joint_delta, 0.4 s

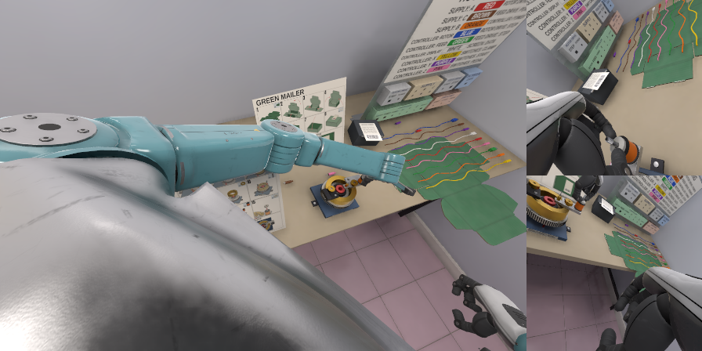R joints 8 84 -44 131 23 -41 60, 340 -329 162, 0 0 -100, 98 20 0, 16, tips 16 25 107, 17 69 107, 6 43 74. L joints 64 -7 -85 49 24 -66 82, 574 -35 124, 3 -2 -100, -98 -19 -2, 8, tips 17 -31 106, 18 -62 108, 6 -45 62. Torso joints 432. Base. Head 39 58. Camera 86 43 674, 41 33 -85, 63 -78 0

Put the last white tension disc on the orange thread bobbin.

R500500500500500500500499i501499500m500500500 L500500500501500500500502t500501500i500498500m500500500 B500500500
